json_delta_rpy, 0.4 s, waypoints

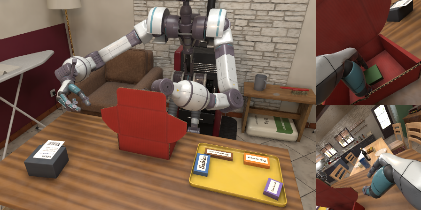R 864 -289 205, 19 89 -42, 98 -21 0, 19, tips 21 30 154, 23 86 155, 9 54 93. L 785 -3 26, -1 0 -100, -100 3 1, 45, tips 22 -13 154, 21 -103 155, 9 -55 93. Base. Camera 1627 307 699, -84 -27 -48, -30 95 -1

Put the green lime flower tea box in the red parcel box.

{"right": {"position": {"x": -0.2, "y": -0.1, "z": 0.2}, "grip": 0.17, "thumb": {"thumb_x": 0.1, "thumb_y": -0.1, "thumb_z": 0.0}, "index": {"index_x": 0.0, "index_y": 0.7, "index_z": 0.0}, "middle": {"middle_x": 0.0, "middle_y": -0.1, "middle_z": 0.0}}, "left": {"position": {"x": -0.2, "y": -0.1, "z": -0.6}, "rotation": {"roll": 0.0, "pitch": -0.1, "yaw": 0.0}, "grip": 0.33, "thumb": {"thumb_x": 0.0, "thumb_y": -6.0, "thumb_z": 0.0}, "index": {"index_x": 0.0, "index_y": 4.0, "index_z": 0.0}, "middle": {"middle_x": -0.1, "middle_y": 0.7, "middle_z": -0.2}}, "base": {"forward": 0.1, "left": -0.2, "turn_left": 0.0}}
